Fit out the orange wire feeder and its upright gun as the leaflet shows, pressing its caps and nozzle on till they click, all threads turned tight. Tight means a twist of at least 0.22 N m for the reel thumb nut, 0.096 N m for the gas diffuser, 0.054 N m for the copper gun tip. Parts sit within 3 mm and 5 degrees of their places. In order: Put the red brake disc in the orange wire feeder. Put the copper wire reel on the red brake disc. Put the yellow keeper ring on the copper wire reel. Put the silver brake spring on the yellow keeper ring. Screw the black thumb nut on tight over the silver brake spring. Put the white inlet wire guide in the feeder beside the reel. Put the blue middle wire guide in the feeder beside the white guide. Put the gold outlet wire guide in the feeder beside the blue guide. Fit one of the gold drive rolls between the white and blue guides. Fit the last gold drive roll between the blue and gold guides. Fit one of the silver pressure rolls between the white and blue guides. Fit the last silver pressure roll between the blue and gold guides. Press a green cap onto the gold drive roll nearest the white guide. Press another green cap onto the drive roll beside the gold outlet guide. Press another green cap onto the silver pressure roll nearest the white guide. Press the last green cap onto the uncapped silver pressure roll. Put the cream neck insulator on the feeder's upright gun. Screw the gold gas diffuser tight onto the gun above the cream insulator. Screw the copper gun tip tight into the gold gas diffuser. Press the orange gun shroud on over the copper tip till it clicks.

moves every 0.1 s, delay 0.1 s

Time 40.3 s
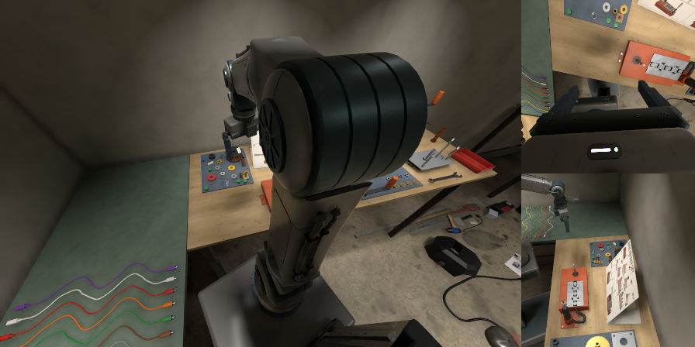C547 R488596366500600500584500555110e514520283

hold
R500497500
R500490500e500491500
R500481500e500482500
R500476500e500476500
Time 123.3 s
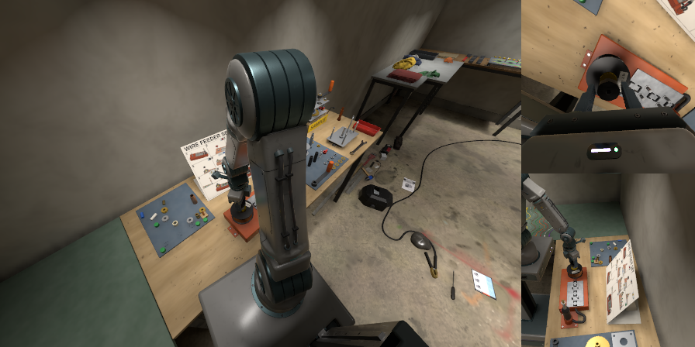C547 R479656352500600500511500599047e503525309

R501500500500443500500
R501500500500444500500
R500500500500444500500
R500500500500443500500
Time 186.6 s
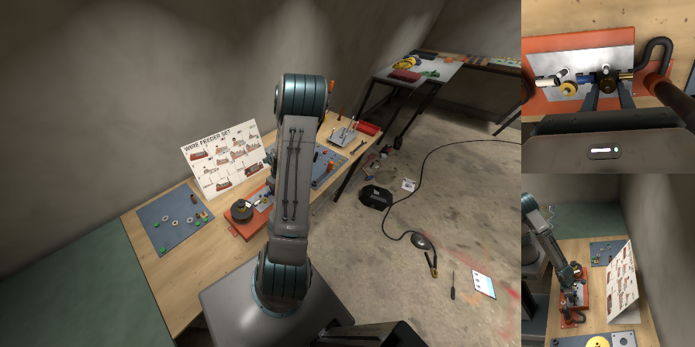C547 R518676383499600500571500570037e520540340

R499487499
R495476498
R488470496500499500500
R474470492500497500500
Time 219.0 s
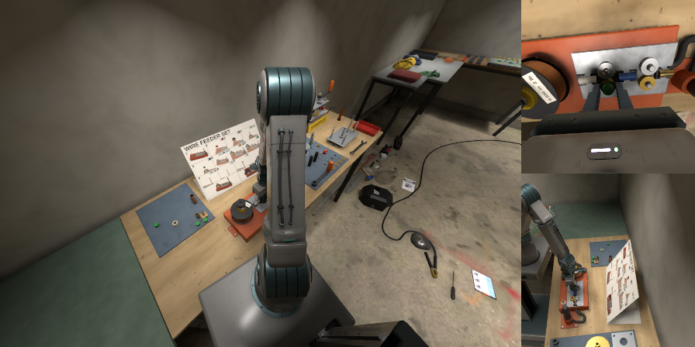C547 R504674371500600500572500569028e511536334

R491477500
R481472500
R464472500
R452477500
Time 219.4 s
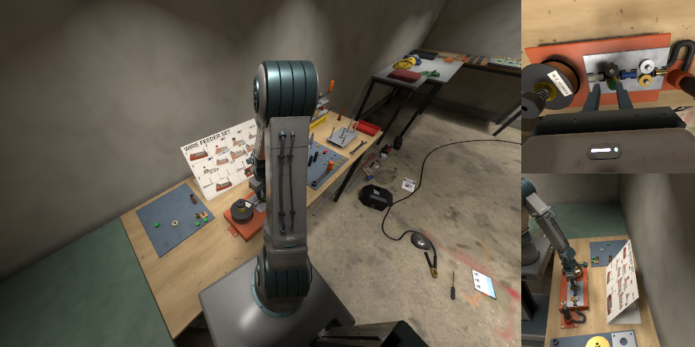C547 R499664371500600500572500569028e510532327

R443484500
R441488500
R441492499
R441494498
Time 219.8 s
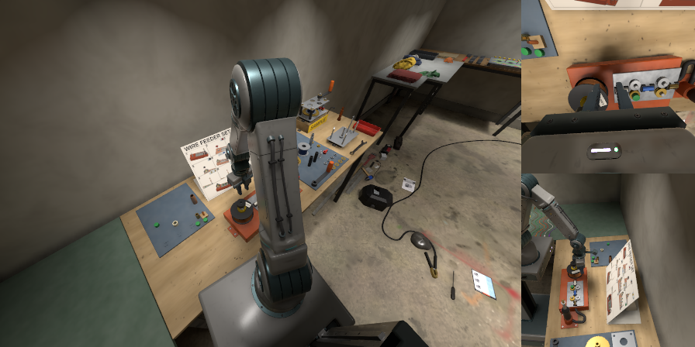C547 R477658371500600500572500569028e502530322

R441496497
R441497495500500500503
R441500493
R441501491
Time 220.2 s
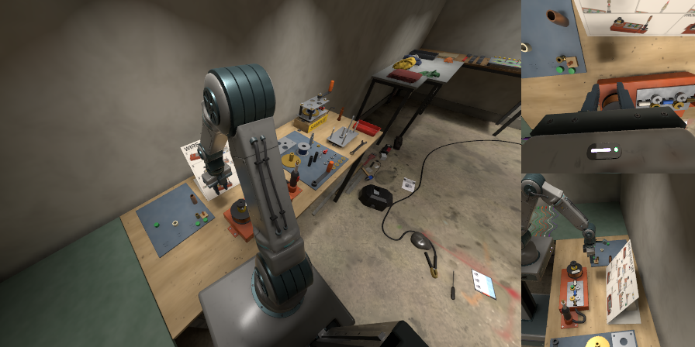C547 R453656369501600500572500569031e492532322

R441503489
R442504487
R443507485
R444508483
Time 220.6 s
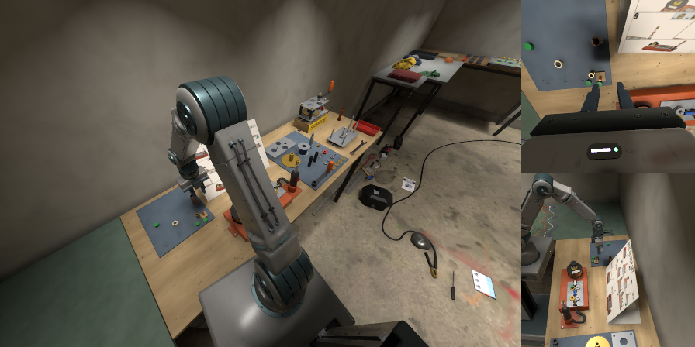C547 R429657364501600500572500569031e480537323

R445510481
R445511479
R446513478
R447515478
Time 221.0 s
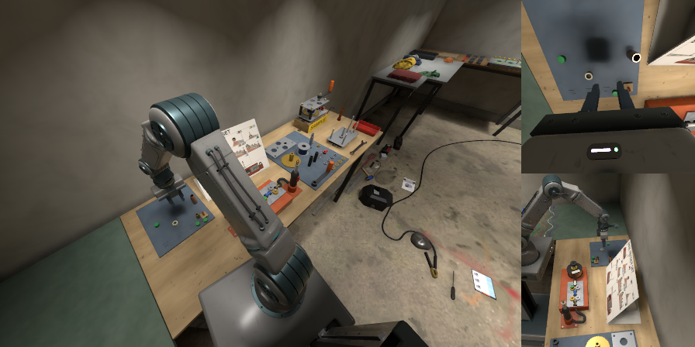C547 R407662356501600500572500569031e466544323

R448518478
R450521479500499501500
R459523483
R470522488
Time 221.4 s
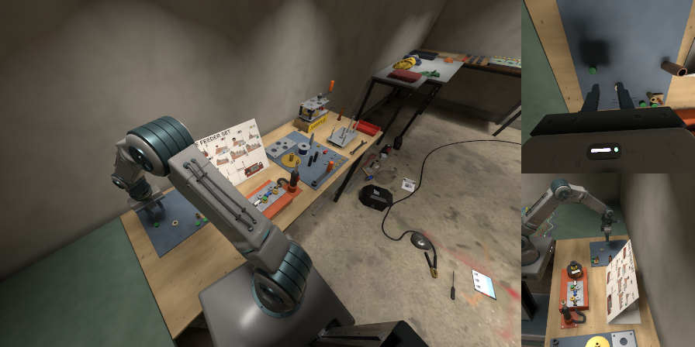C547 R387669347500600500572500570031e452554321

R483519493
R491515496
R497510498
R499506500
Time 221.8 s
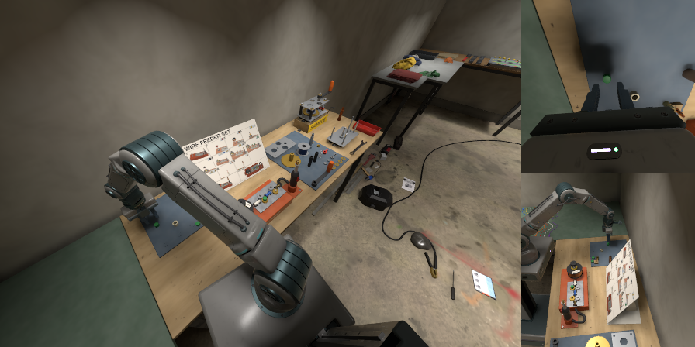C547 R380677344500600500572500570031e445562320

hold
hold
hold
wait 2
R500506500
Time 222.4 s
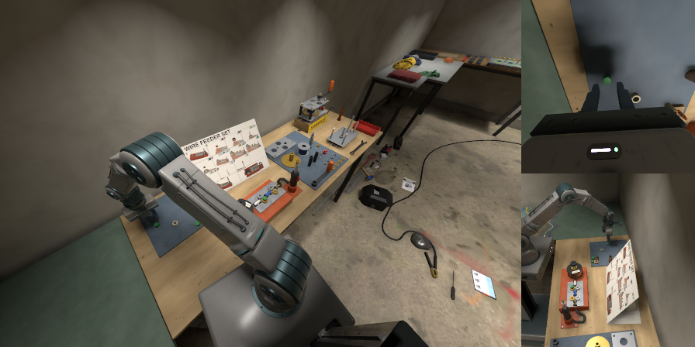C547 R380678344500600500572500570031e444563320

R500512499
R500520499
R500523499
R500521500
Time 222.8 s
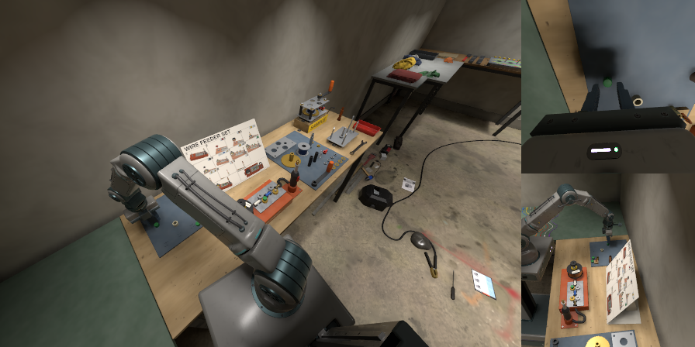C547 R380682343500600500572500570031e443566320

R500515500
R500509500
hold
R500501500
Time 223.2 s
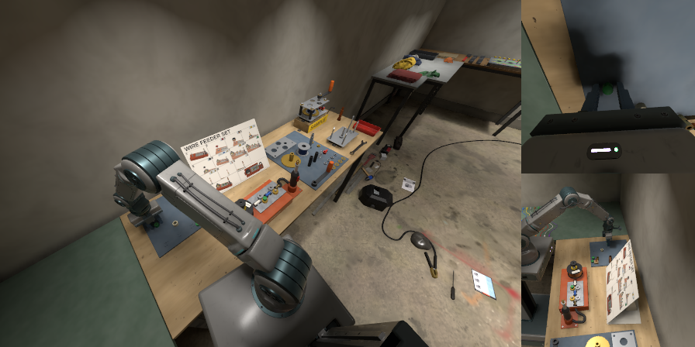C547 R380689343500600500572500570031e440570321

R500500500500500500476
hold
hold
hold
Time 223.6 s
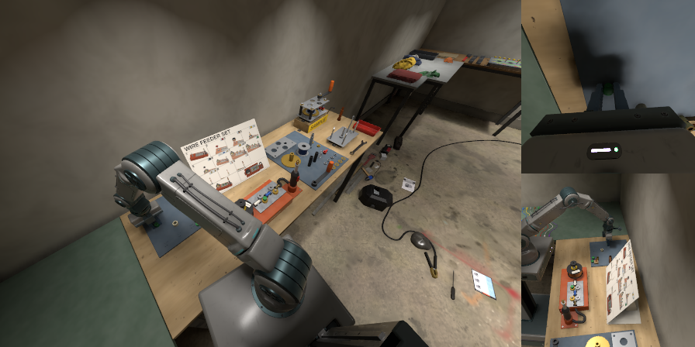C547 R380689343500600500572500570018e440570321

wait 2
R501493500
R502485500
R508474502
R517469505e519474502
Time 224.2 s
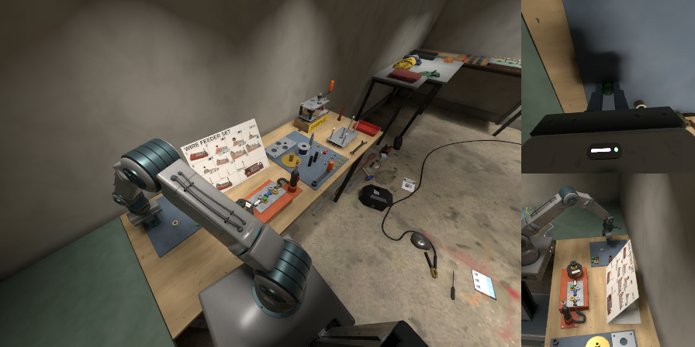C547 R380685343500600500572500570018e441568321

R532468509e528467504
R544471512e533465505
R552476514
R555480515
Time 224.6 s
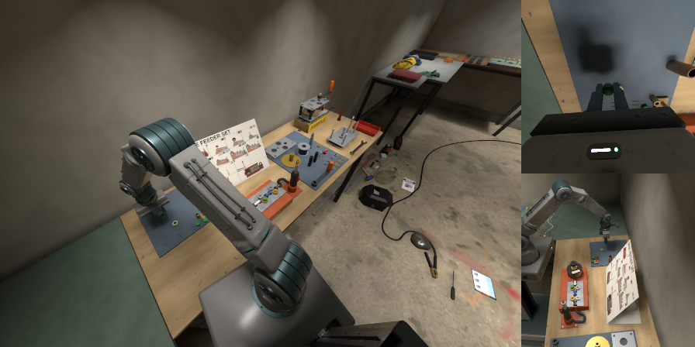C547 R394673347499600500572500570018e451556322

R556485516
R557488516
R557490516
R557491516
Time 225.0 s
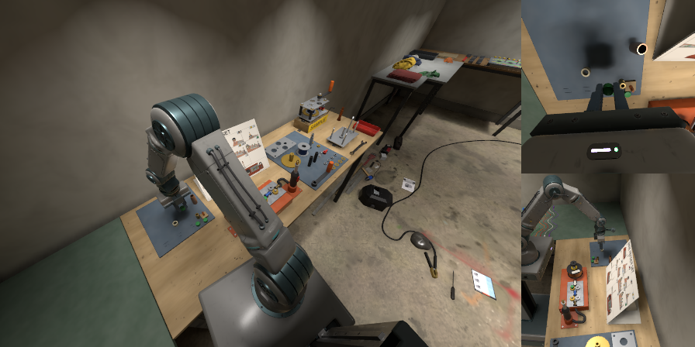C547 R416667354500600500572501570018e466545324

R557492516
R557493516
R558494516
R558495516
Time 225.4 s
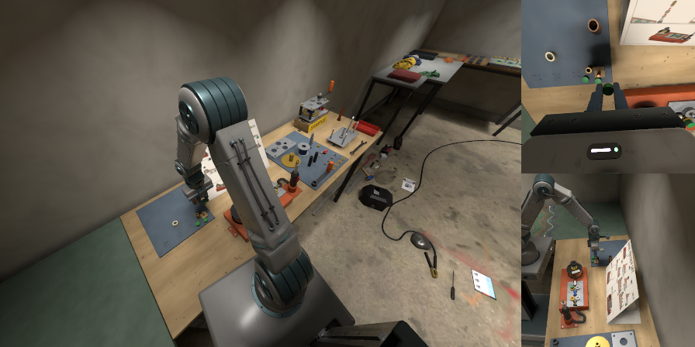C547 R439664361500600500572500570018e480538325

R558496516
R557496516
R557496516
R557496515
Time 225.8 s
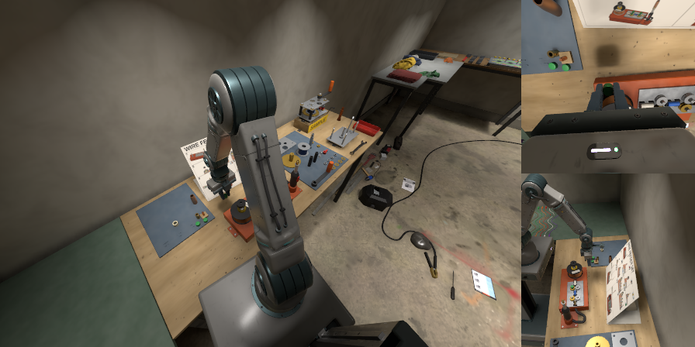C547 R462663367500600500572500570018e493534325

R558497515
R558499516
R558500517
R558500516
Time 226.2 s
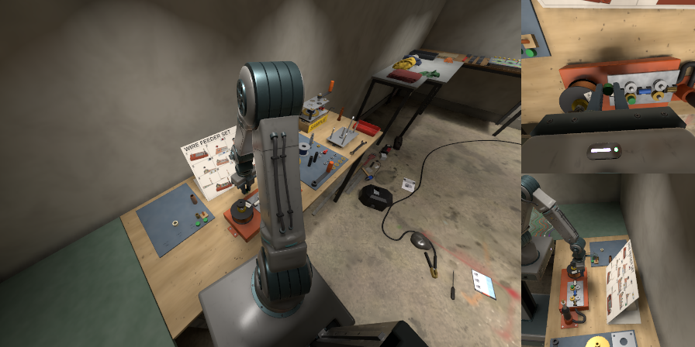C547 R486662374500600500572500570018e504532326

R557502516
R556504515
R548508513
R538510510
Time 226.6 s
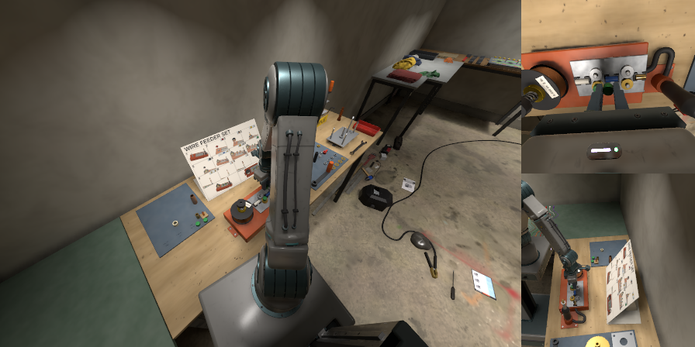C547 R508663380500600500572500570018e515533329

R524510507
R514510504
R507508502
R503505501
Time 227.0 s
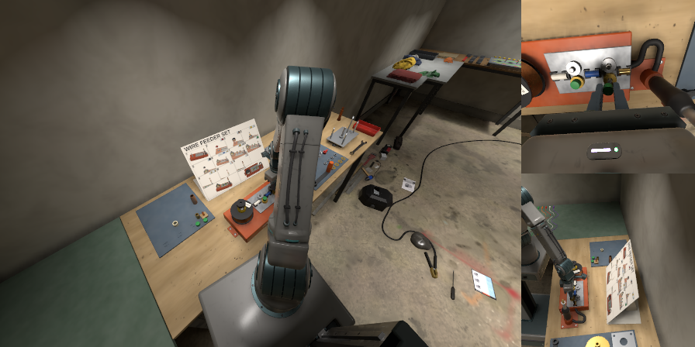C547 R517667383500600500571500570018e520535333

R501503500
hold
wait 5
R499501501
R499503502
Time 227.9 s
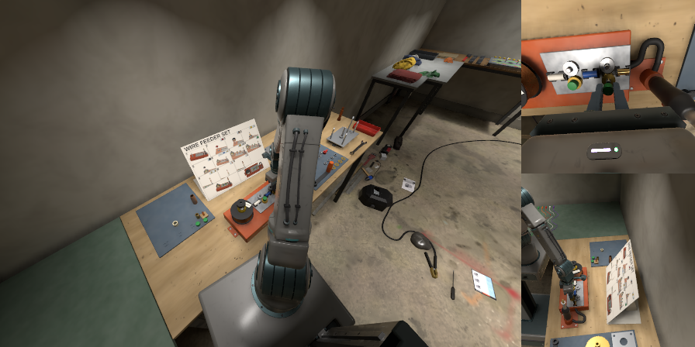C547 R518668383500600500572500570018e521536334

R499505503
R499505502
R500505501
R500506500
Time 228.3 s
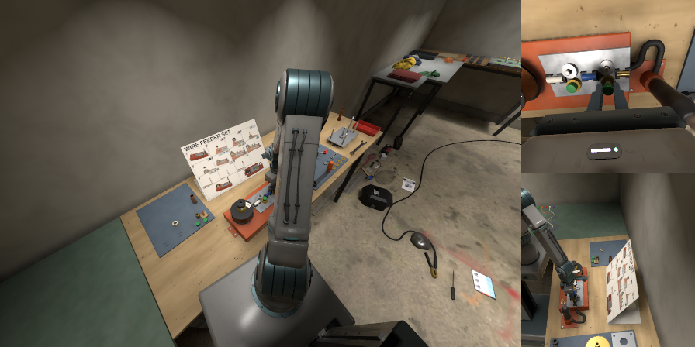C547 R518670384500600500572500570018e520537336

R500507500
R500506500
R500505499
R500506500
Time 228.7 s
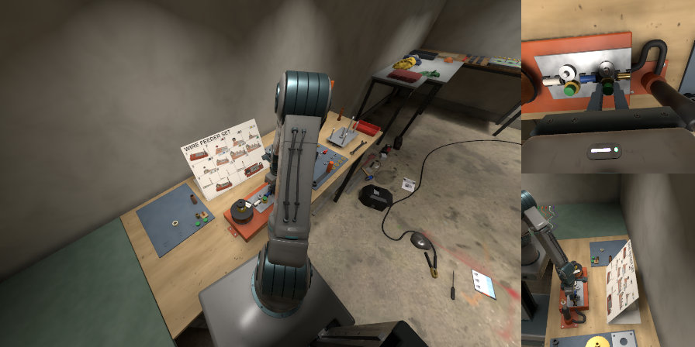C547 R518672384500600500572500570018e520539337

R500508500
R500507500
R500506500
R500508500
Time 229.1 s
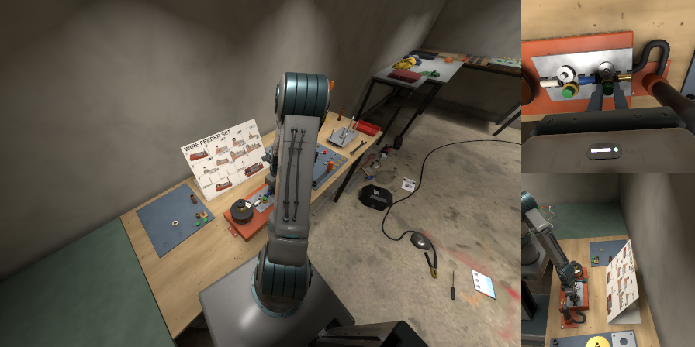C547 R518674384500600500572500570018e520540339

R500510500
hold
hold
R500505500
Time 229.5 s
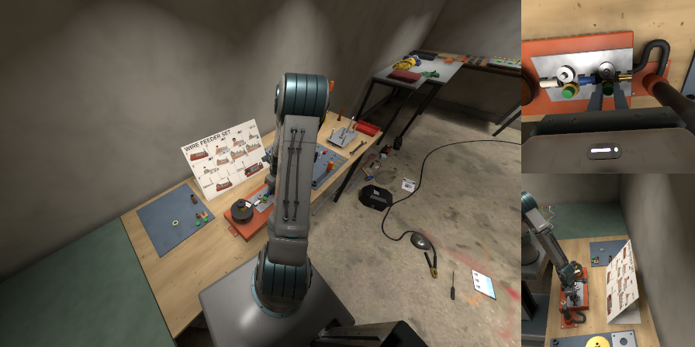C547 R518674385500600500572500570018e520540340

R499501500500500500510
R499500500
hold
R500499500
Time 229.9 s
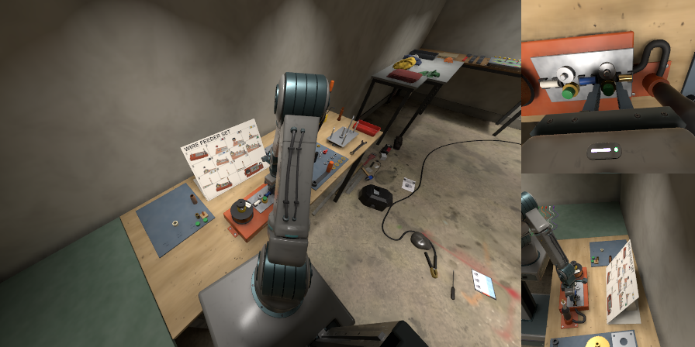C547 R517674384500600500572500570028e520540339

R500498500
R500493500
R499486499
R491479496500502500500
R481475493500505500500
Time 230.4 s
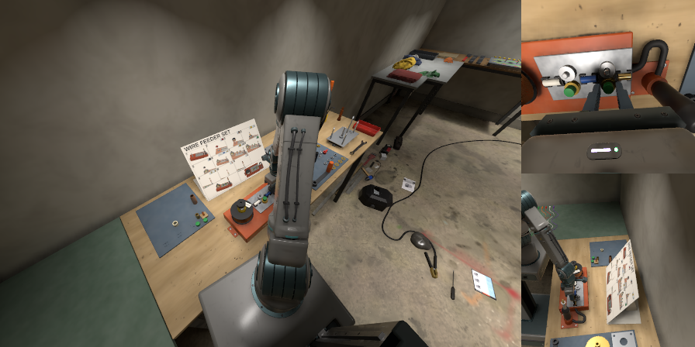C547 R517672384500600500572500570028e520538337

R466478486500509500500
R455483482500513500500
R449489479500516500500
R448493479500518500500
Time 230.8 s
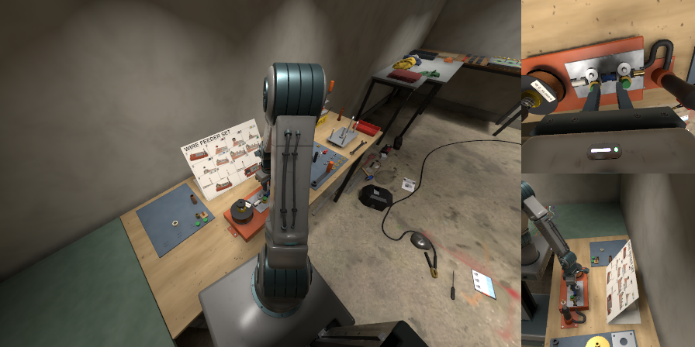C547 R505663379500600501579500561028e513532328

R448496479500519500500
R448497479499519501503
R448498479499520501500
R449499479500520500500
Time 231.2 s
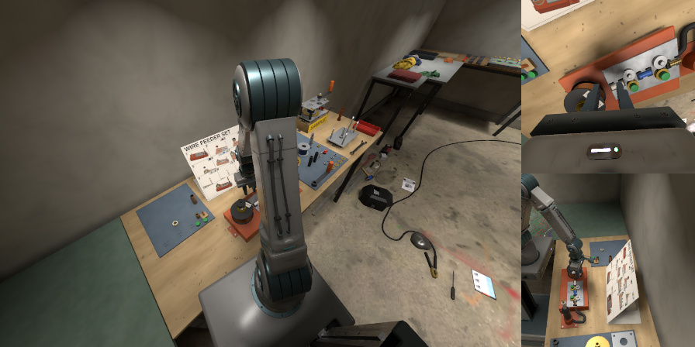C547 R484661370500600500592500539031e502530322

R450500479500520500500
R449501479500520500500
R450503480500520501500
R449505480500520501500
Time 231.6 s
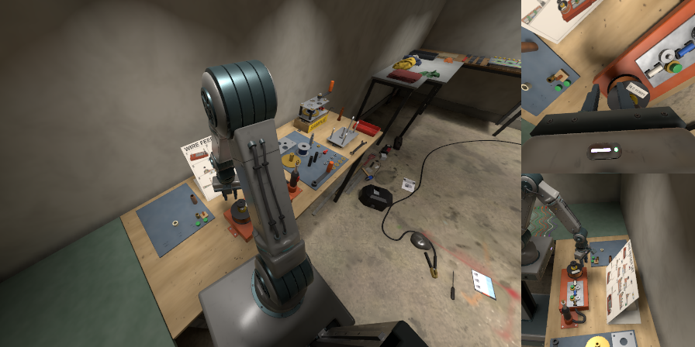C547 R464661361500600500599500512031e491530318

R448507479500519500500
R448510479500519500500
R450516480500518500500
R454521481500517501500e466517499
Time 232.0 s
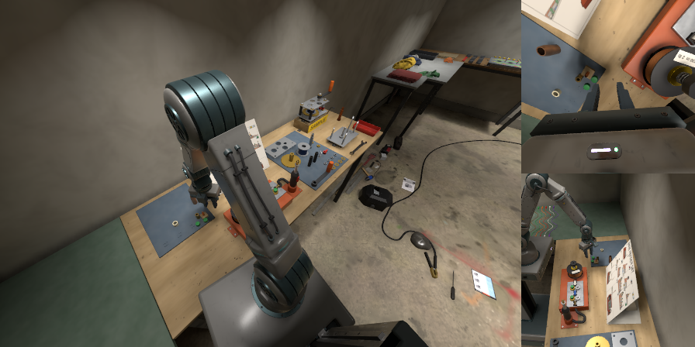C547 R443663353500600500599500485031e478533314

R464525485500513501500e470519502
R475525490500510501500e475518504
R487521495e481514505
R493516498500502500500e488510505
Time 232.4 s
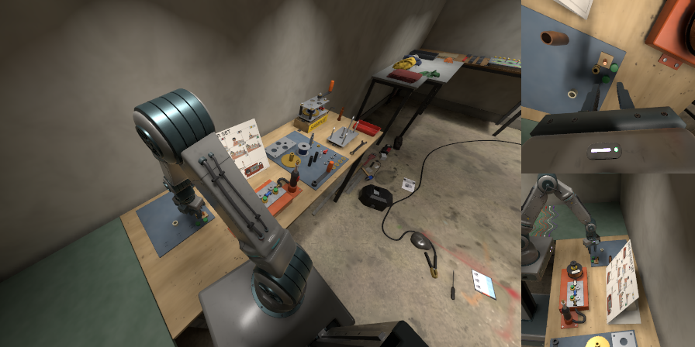C547 R428672346500600500594500466031e465540314

R498510499
R500506499
R500502500
hold
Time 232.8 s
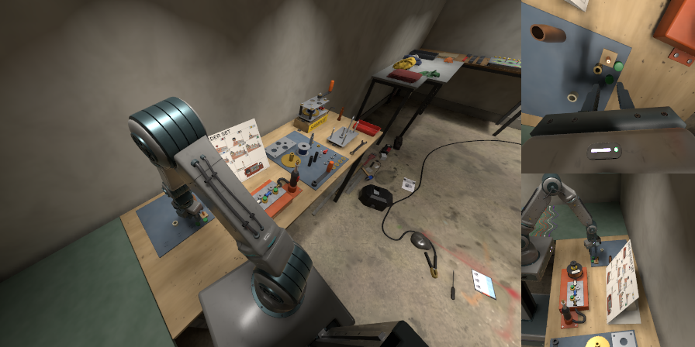C547 R426677346500600500593500464031e462544316

R500501501
hold
hold
hold
